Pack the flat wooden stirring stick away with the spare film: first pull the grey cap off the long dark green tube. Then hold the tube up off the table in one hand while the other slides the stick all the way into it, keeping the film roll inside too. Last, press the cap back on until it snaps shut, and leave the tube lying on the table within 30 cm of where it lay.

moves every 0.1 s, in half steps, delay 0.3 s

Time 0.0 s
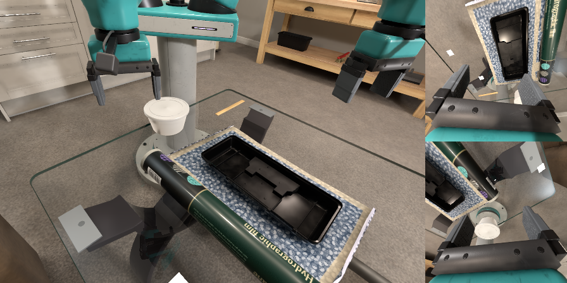C539 R460553353500600500406500467094 L576543351500600499406500467094

hold
L492508498500498500500
L476518494500496500500
L457532490500492500500
L441546486500490500500
L430556482500488500500
L422562480500486500500
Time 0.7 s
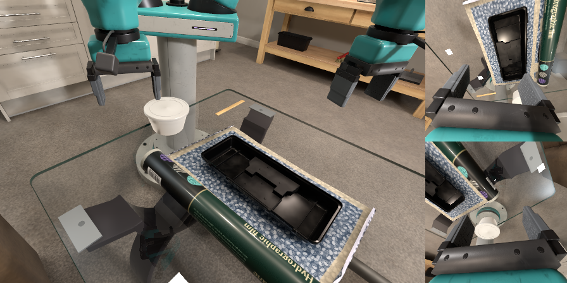C539 R460553353500600500406500467094 L574545351500600499406500465094

L419562481500484500500
L421564482500484500500
L420564479500486500500
L420564479500486500500
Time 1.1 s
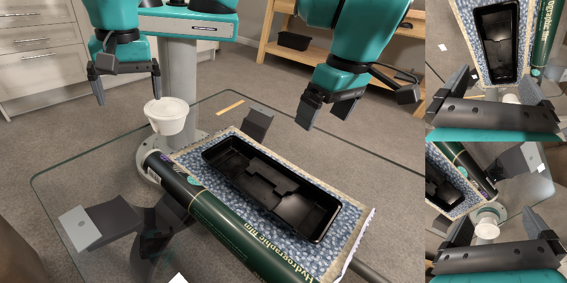C539 R460553353500600500406500467094 L557558347500600500410500456094

L421562482499486502500
L421562482499484502500
L422562480500484500500
L420562479500486500500
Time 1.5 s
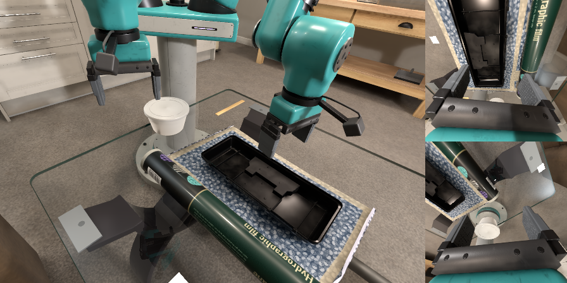C539 R460553353500600500406500467094 L540572342500600500416501446094

L419562481500486500500
L421562482500486500500
L425560482500486500500
L430556482497488501500
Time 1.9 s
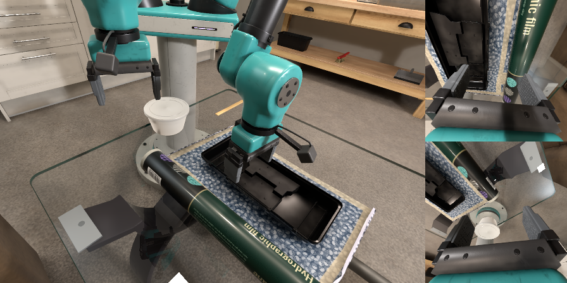C539 R460553353500600500406500467094 L523586338500600500423500437094

L444544485497490501500
L460530490500492500500
L479516493
L490508497
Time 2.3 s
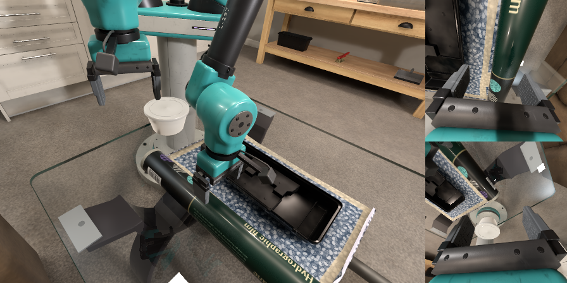C539 R460553353500600500406500467094 L507598334500600500429500429094

hold
hold
hold
L501512494
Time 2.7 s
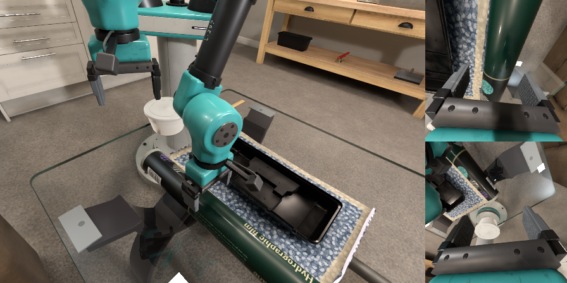C539 R460553353500600500406500467094 L503602333500600500431500427094

L502526488
L501542489
L499548493
L499552497
L499548497
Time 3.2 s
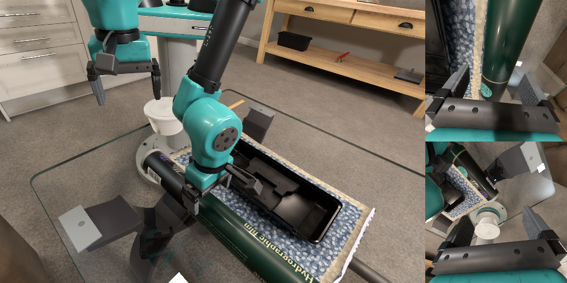C539 R460553353500600500406500467094 L503604331500600500431500427094

L501540498
L500530500
L500516500
hold
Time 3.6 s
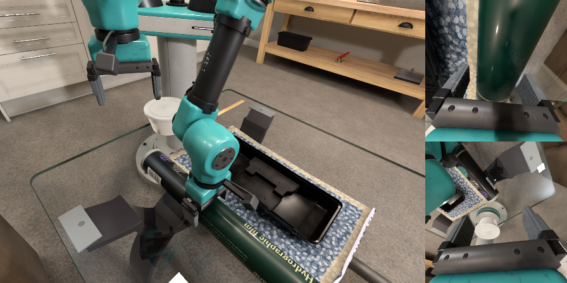C539 R460553353500600500406500467094 L503615330500600500431500427094

hold
L500498500499500502460
L500500500499500502460
L500500500500500500460
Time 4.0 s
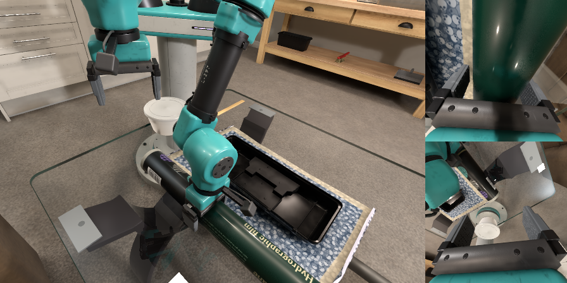C539 R460553353500600500406500467094 L503619330500600500431500427094

L500500500500502500460
L500500500500502500460
L500500500500500500490
L500500500500500500490
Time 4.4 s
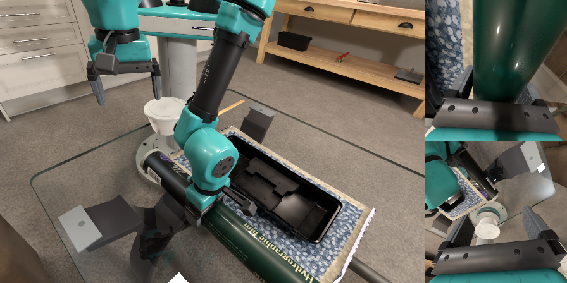C539 R460553353500600500406500467094 L503619330499600500431500427074

L500500500500500500490
hold
hold
hold
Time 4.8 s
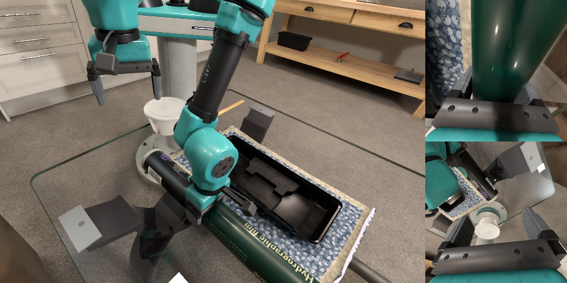C539 R460553353500600500406500467094 L503619330499600500431499428072

hold
R504502497499500493500 L500480500
R507504492500500484500 L501456498
R511506488498502474500 L502428496499498497500
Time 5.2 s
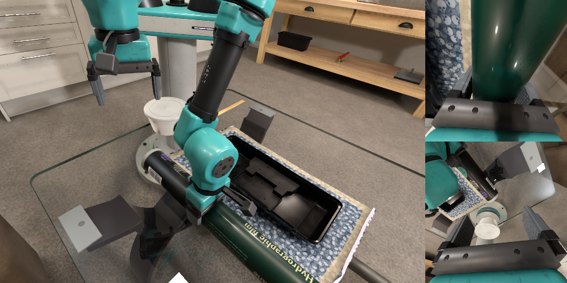C539 R460553353500600500406500467094 L503619330499600500431500428072

R514510487497504469500 L506410501501496498500
R516510488497502469500 L519410503502494501500
R515508490498502470500 L530420503504490502500
R515508493498502470500 L543434505506484501500
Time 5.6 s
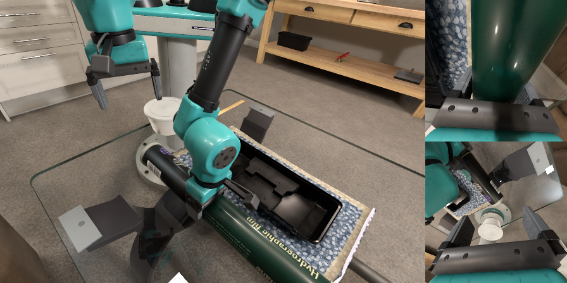C539 R462554352508600500406507467094 L503613330499600500431499428072

R517508493498502470500 L559446509508478502500
R517508493498502470500 L571456512508474502500
R519506494499502468500 L580466512510472503500
R521508495499502465500 L587472511509468505500
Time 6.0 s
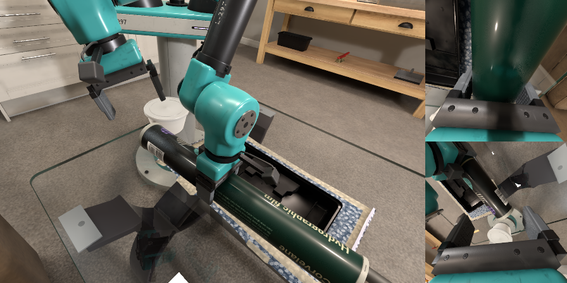C539 R465556350531595498410529469094 L508595331499600502436500423072

R523508495498502462500 L594474512511466506500
R523508495496502461500 L595474513511466504500
R523508496497502460500 L593476514511468504500
R523506496499502461500 L586478513510470503500
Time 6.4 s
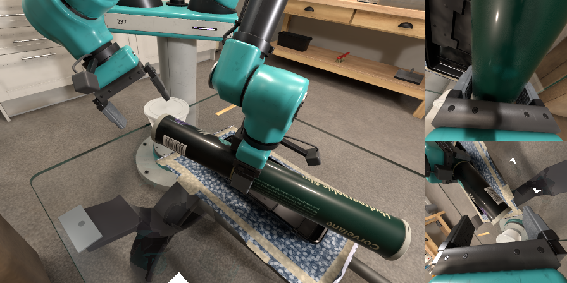C539 R469558348552585496418549470094 L524586334495600508453504412072

R523508496499502461500 L568480510508476502500
R523506496497502460500 L545486506506484501500
R522506498497502460500 L524492502
R521506500497502460500 L509496500500498500500
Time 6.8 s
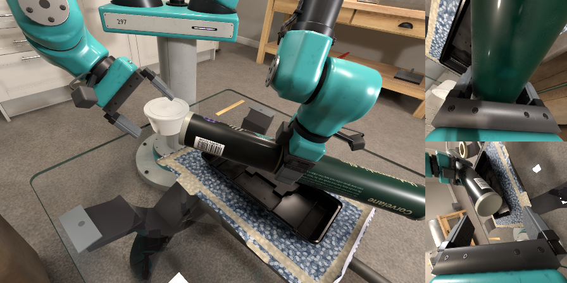C539 R475560347576564492437571470094 L546580337487598514479511403072

R521506500499502461500 L500500500
R519506499499502465500
R514506499497502471500
R509504500498502478500
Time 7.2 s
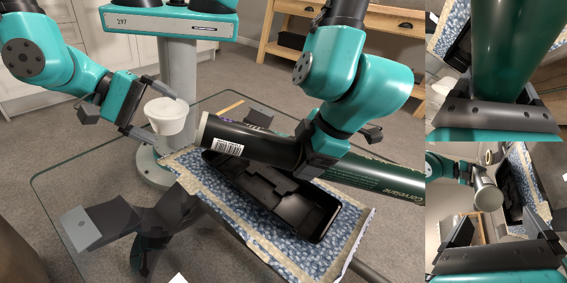C539 R480561346591539490460586469094 L552578338485598515486513402072

L500498500
hold
hold
L500500500501500498500
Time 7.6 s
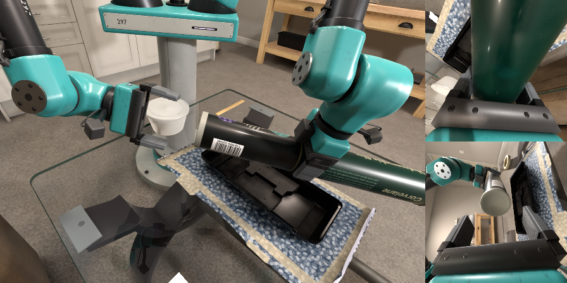C539 R482562346597520488477592468094 L552579338484598515486513402072

hold
hold
R520504497
R539508496501498498500
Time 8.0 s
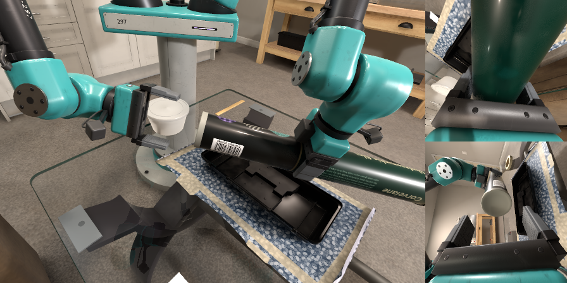C539 R483562346598518488479592468094 L552579338485598516486514402072

R555512496
R557512495
R551508494
R536508497
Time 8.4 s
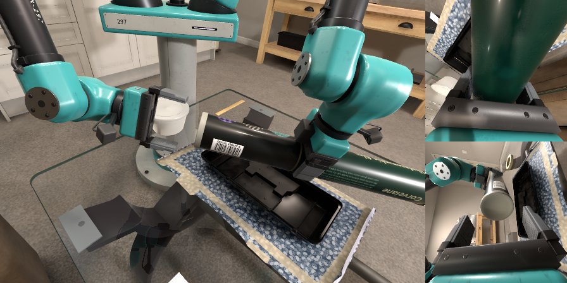C539 R488563345598517489480593468094 L552579338485598516486514402072

R517504498
hold
hold
R500500500500500500460
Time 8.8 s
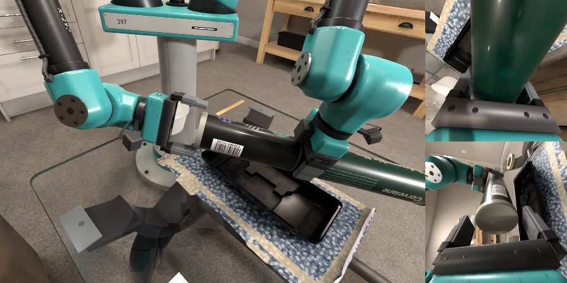C539 R497565344598517489480593468094 L552579338485598516486514402072

R500500500500500500460
R500500500500500500460
R500500500500500500460
R500500500500500500490
R500500500500500500490
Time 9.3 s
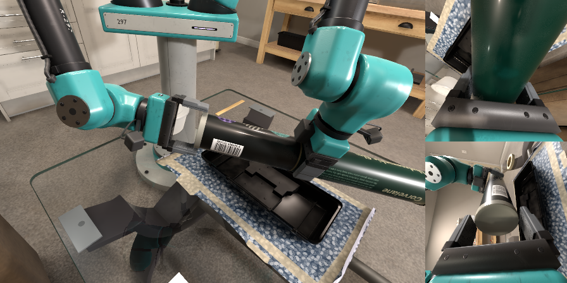C539 R498565344598517489480593468080 L552579338485598516486514402072

R500500500500500500490
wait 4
R490498501
R480496503
R471496503
R464494503
R464492503497500501500
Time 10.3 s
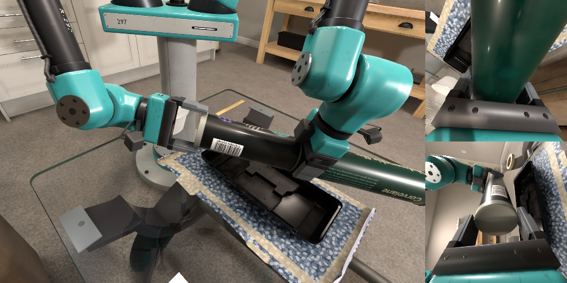C539 R498565344598517489480593468076 L552579338485598516486514402072

R464492503
R466494504500500500500 L500498500
R475494504
R485498503
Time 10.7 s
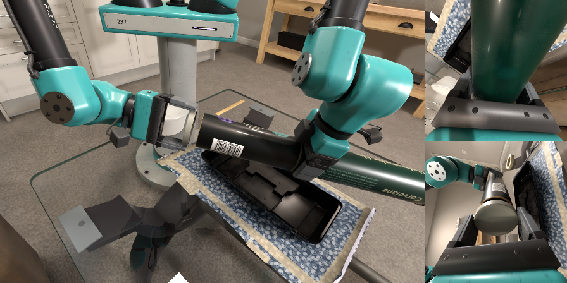C539 R491564345598517488480592468076 L552579338485598516486514402072

hold
hold
hold
R490500501499498506500
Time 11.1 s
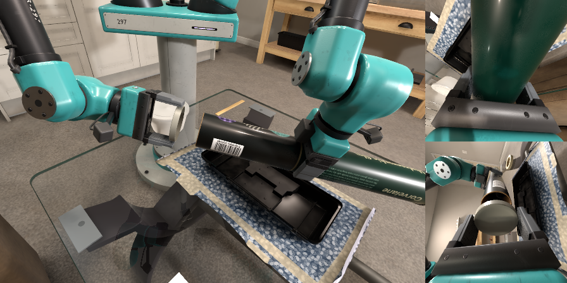C539 R486562346598517488480592468076 L552578338485598516486514402072

R478502502497496514500
R468506501496492520500
R464512499495488527500
R464522494494486531500
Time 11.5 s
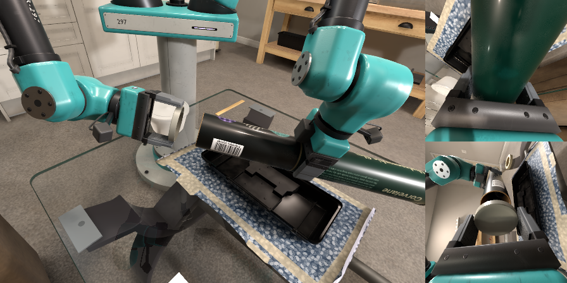C539 R485563346598518489479592468076 L552578338485598516486514402072

R467528489493486533500
R470534484492486535500
R475540479492486535500
R480544478492486535500
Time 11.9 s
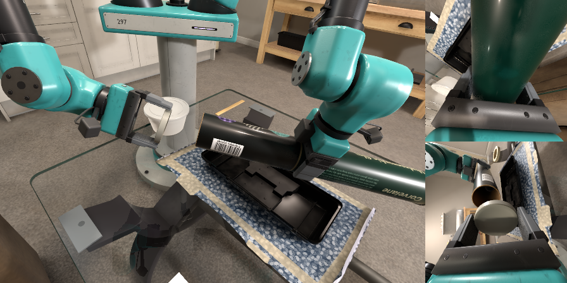C539 R477566346593536495465585462076 L552578338485598516486514402072

R481546476491486534500
R483548473491488534500
R484550471493488533500
R486552472492486535500
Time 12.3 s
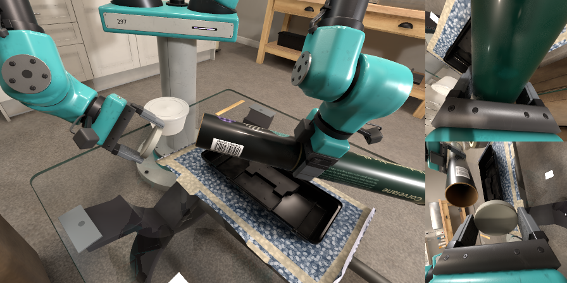C539 R472573342583555501451574454076 L552578338485598516486514402072

R484552471492486535500
R487554470492486535500
R487552470491486534500
R486552472491488534500
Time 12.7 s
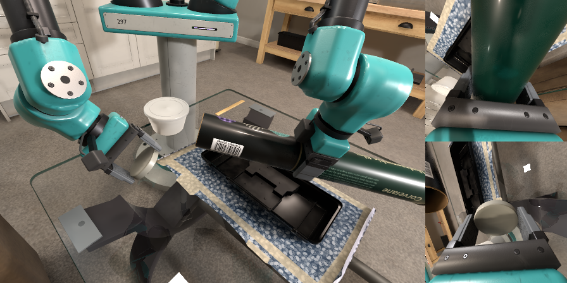C539 R468583336567574505441558444076 L552578338485598516486514402072

R485552473492488535500
R487554477493486533500
R488554480492486532500
R490556485492486535500
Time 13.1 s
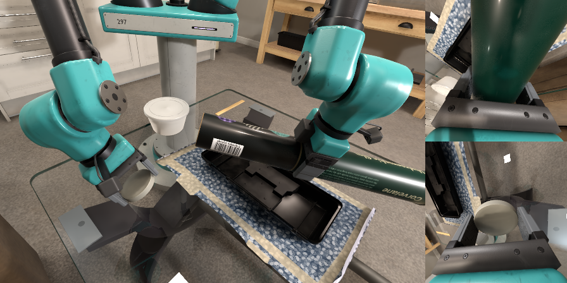C539 R464595329543590506435536433076 L552578338485598516486514402072

R491556491492486535500
R493560496493488530500
R496562500493490526500
R496554503495494518500
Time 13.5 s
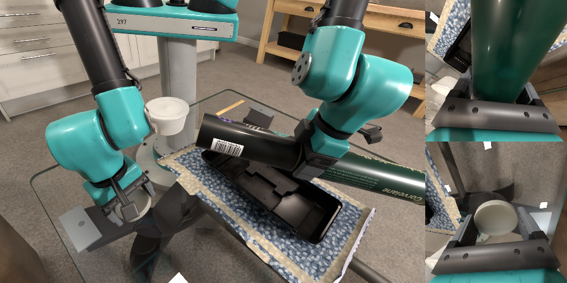C539 R462607324519598504436516425076 L552578338485598516486514402072

R498542504
R499522502
hold
hold
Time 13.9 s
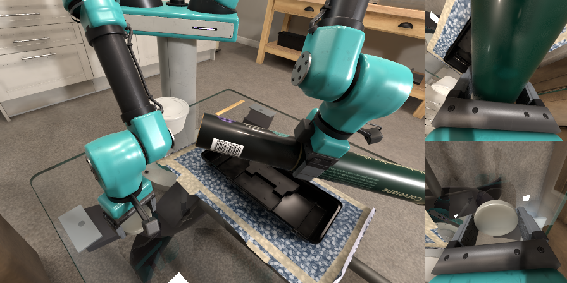C539 R461617323502600501440501420076 L552578338485598516486514402072

hold
R500504500
R500508500
R500512500
R500512500
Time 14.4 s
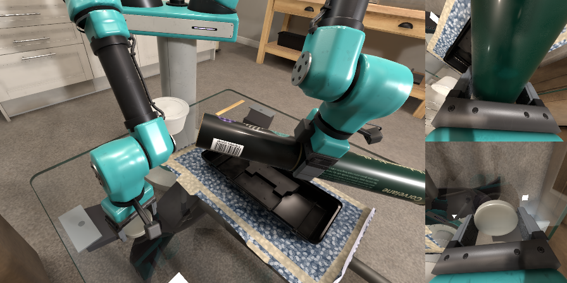C539 R460621323500600500440500420076 L552578338485598516486514402072

R499512502
R500512500
R500500500
hold
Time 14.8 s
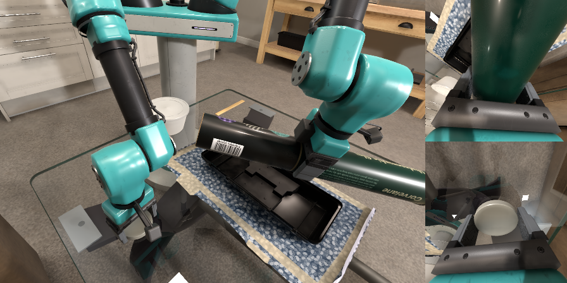C539 R460624323500600500440500420076 L552578338485598516486514402072

hold
hold
hold
hold
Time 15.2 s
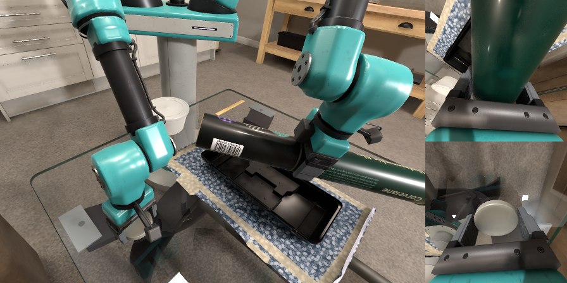C539 R460624323500600500440500420076 L552578338485598516486514402072

R500500500500500500514
hold
hold
hold
hold
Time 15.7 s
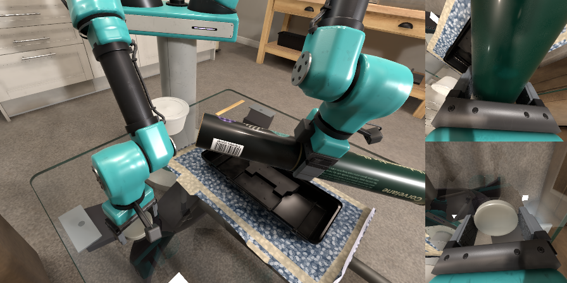C539 R460624323500600500440500420084 L552578338485598516486514402072

hold
R500478500
R500454500
R500426500
R500408504501498498460
R501400519501494498460
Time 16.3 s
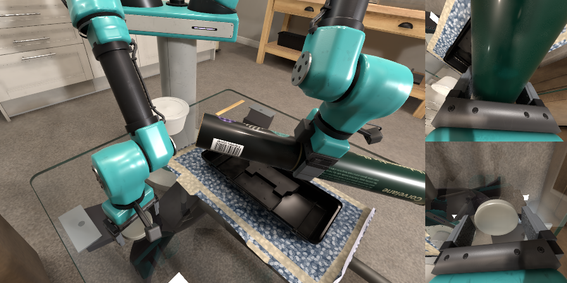C539 R460622323500600500440500420090 L552578338485598516486514402072

R503408540500488500460
R502440572502478501467
R504472598502470501500
R508492607500468500500
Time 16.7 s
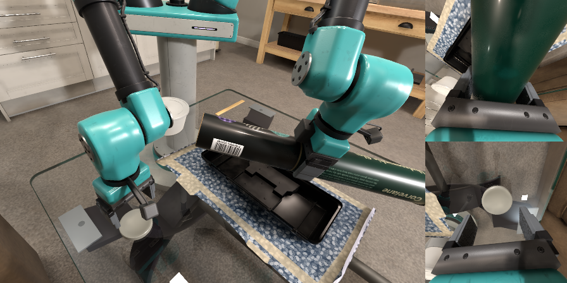C539 R460607324501600500441500420083 L552578338485598516486514402072

R511496609500468500500
R518498610501468498500
R526498612503466499500
R535498608503466499500
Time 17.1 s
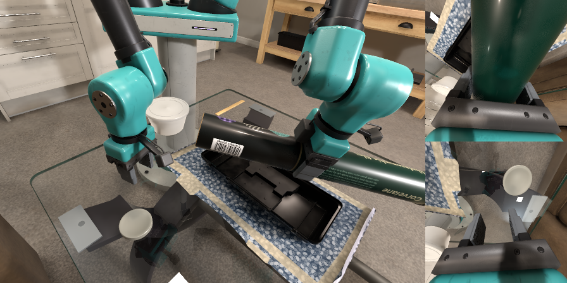C539 R461595343500600499458499409045 L552578338485598516486514402072

R544500604501466498500
R553500599501466498500
R558500593500466500500
R562500591500466500500
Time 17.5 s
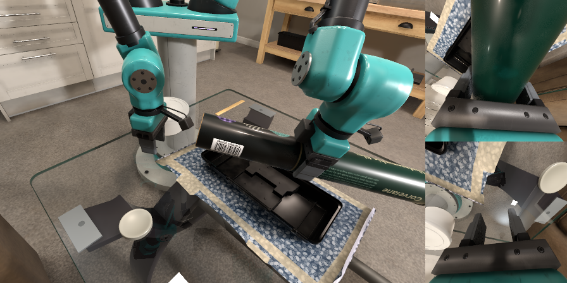C539 R467595367500600500482500402045 L552578338485598516486514402072

R562502591501466498500
R563502594501466498500
R564500592500468500500
R562500591500468500500
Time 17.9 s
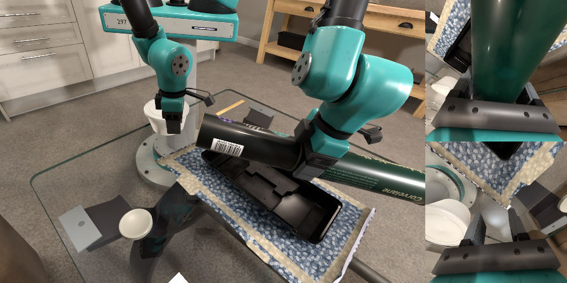C539 R479594387500600500507500400045 L552578338485598516486514402072

R560502590501468498500
R558508593501466498500
R555518596500464500500
R546532596500466500500
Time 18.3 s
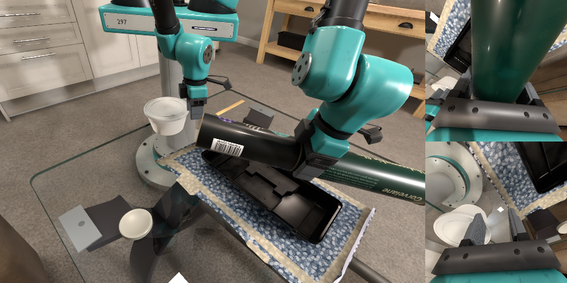C539 R492594408500600500532500405045 L552578338485598516486514402072

R536544593501466498500
R527550588501468498500
R521552582500470500500
R517542561500478500500
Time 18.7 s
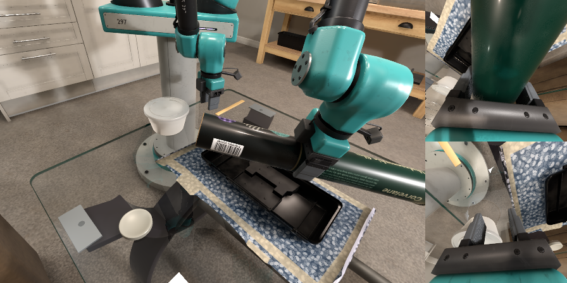C539 R504598428500600500555500416045 L552578338485598516486514402072

R510530540501484498500
R505514521
hold
R500500500500500500500
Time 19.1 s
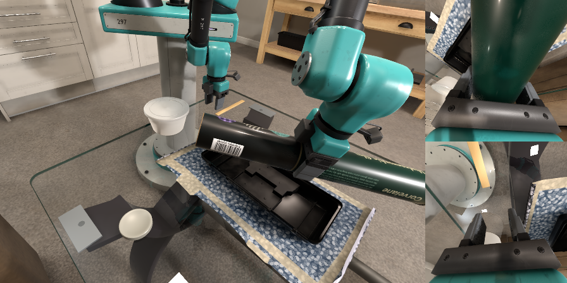C539 R508607444500600500570500429045 L552578338485598516486514402072

hold
R502502501
R506512506
R508528514500502500489
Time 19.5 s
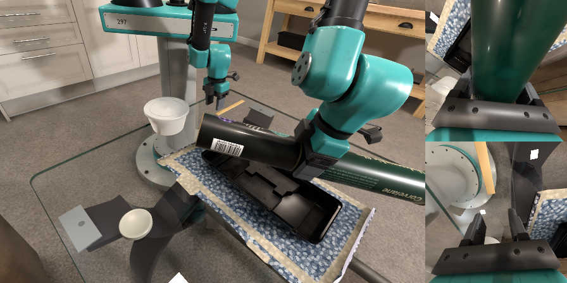C539 R509610448501600500574500433045 L552578338485598516486514402072

R511544522499502502500
R512556527
R509552521
R504538509
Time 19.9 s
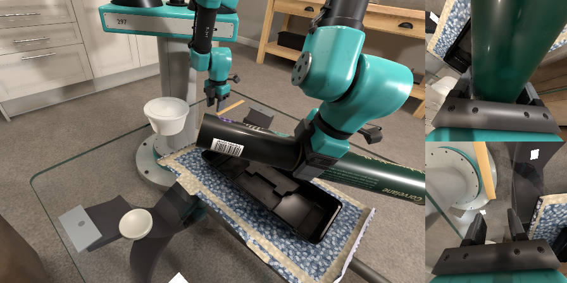C539 R510613450501600500573500432043 L552578338485598516486514402072

R501518503
R500506500
R500500500
hold
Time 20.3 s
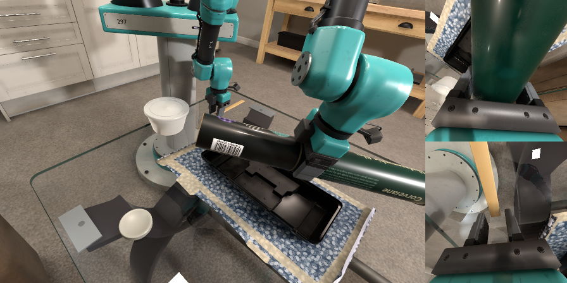C539 R512623454500600500573500432034 L552578338485598516486514402072

hold
R500504500502502501500
R500510500
R499512502
R500500500
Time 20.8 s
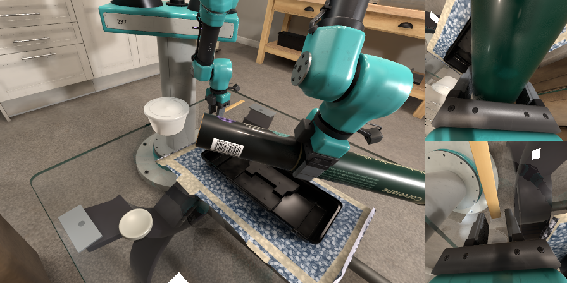C539 R512624454500600500573500432034 L552578338485598516486514402072

hold
hold
hold
hold
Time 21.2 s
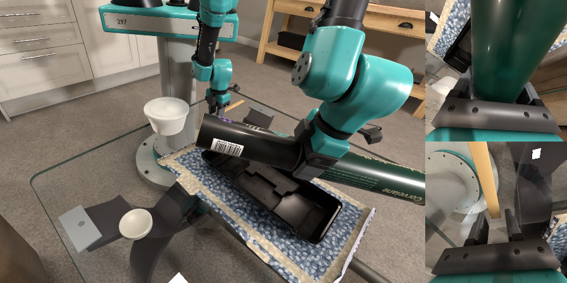C539 R512624454500600500573500431034 L552578338485598516486514402072

hold
R499500502500500500466
hold
hold
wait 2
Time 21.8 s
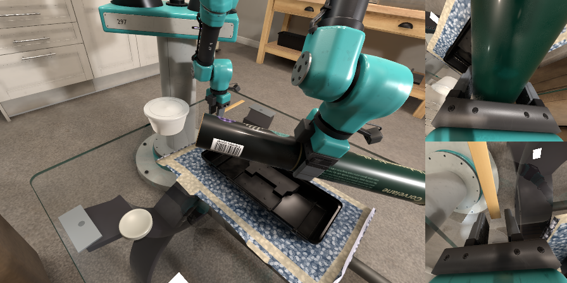C539 R512624454500600500573501431028 L552578338485598516486514402072

hold
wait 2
R500482496
R500460488
R499440472502506501500
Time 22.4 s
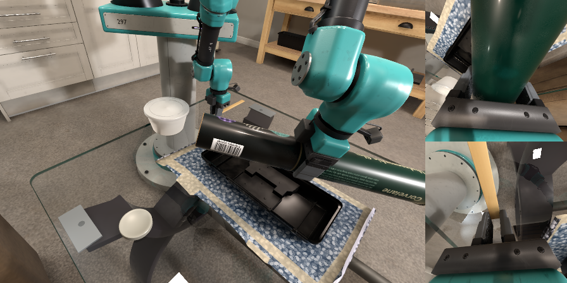C539 R512624454500600500573501431017 L552578338485598516486514402072

R497430455503512504500
R494424435504516505500
R489428428504518505500
R478434424503520506500
